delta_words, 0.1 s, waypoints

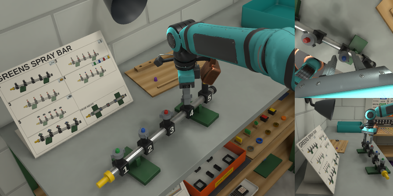R 61 665 853, 0 100 0, 1 0 100, 45. Base. Camera 782, -6 61 79, 99 10 0

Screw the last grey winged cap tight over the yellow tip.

R up 10 tipaway 0 B500500500
